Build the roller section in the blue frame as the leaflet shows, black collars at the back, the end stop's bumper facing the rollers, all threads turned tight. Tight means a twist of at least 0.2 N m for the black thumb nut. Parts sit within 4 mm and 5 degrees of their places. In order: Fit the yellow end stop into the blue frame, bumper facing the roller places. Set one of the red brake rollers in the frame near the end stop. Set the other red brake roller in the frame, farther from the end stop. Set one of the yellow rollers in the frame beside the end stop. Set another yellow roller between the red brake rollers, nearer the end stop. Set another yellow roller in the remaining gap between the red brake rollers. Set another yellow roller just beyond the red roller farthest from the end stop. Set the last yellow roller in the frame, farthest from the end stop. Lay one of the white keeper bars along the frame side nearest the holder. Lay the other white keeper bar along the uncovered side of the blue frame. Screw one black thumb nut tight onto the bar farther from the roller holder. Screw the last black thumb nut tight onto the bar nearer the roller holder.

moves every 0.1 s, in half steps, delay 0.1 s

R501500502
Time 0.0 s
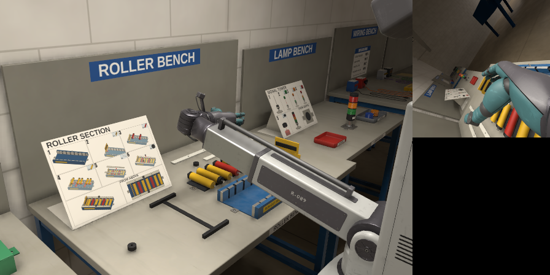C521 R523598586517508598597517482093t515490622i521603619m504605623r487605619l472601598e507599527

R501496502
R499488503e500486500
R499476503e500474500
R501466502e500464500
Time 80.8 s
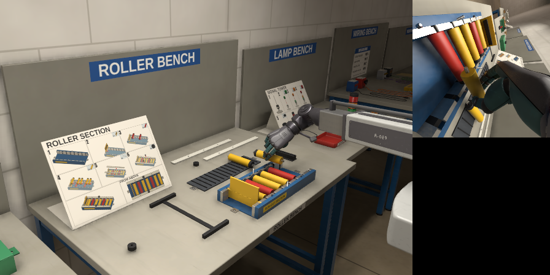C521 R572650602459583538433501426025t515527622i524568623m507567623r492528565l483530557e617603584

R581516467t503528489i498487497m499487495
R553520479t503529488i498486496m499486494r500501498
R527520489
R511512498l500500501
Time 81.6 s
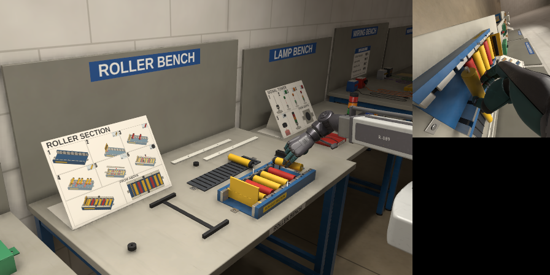C521 R588654595459583538433501426025t515527622i523568623m507567623r492529564l483531556e633607575

R500510500502500503500t503530487i498485496m498485494
R501520502506500508500t503527489i498486496m498486494
R501526502507500507500t502525491i498488497m499488495
R500526500t502523492m500489496
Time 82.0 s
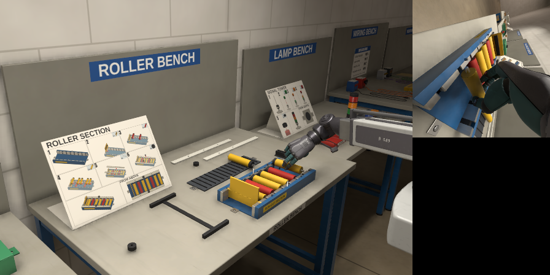C521 R588656595457581539433500426025t515527622i523568623m506566623r492529564l483531556e634609575

R500524500501498502500
R498520501t502524491
hold
Rt502525490m499488495
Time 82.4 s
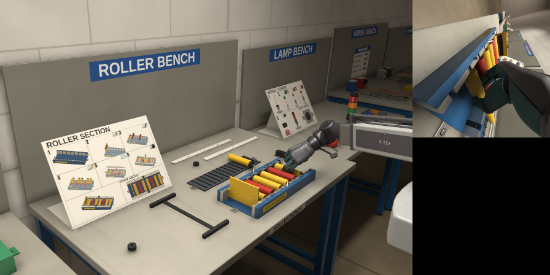C521 R588662595455579541433500426025t515527622i523568623m507567623r492529564l483531556e635614574

Rt503528489i499486497m499486495
hold
R498502501t502522492i499489498m500489496
Rt501508498i499496499m500496499r500500499
Rt500499500i499500500m500501500r500500499l499500500
Ri500501500r499500500l499500500
Ri500501500m500501500r499500500l501500500
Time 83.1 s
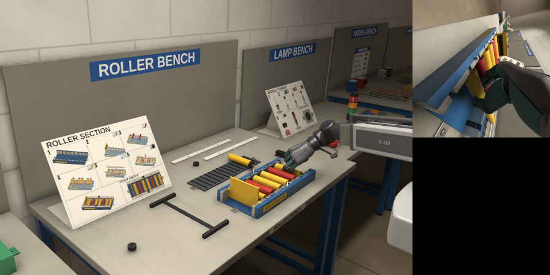C521 R588662595455579541433500425028t515525622i523569623m506567623r492529564l482531556e635614574

Rt500500499i500501500m500501500r500500501l501500500
Rt500498500i500503500m500503500r501500500
Rt501496500i500504500m500505500
Rt501496500i500503500
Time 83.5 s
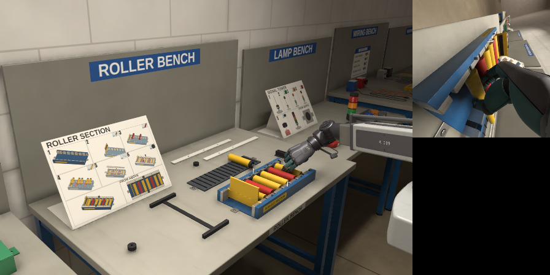C521 R588662595455579541433500425032t514524622i523571623m506570623r492529565l483531556e635614574

Ri500501500r500500503l500500502
R501498502t500499500r499501505l500500508
R499488503t500501500r499500505l500500510
R497474502r499501508l500501510
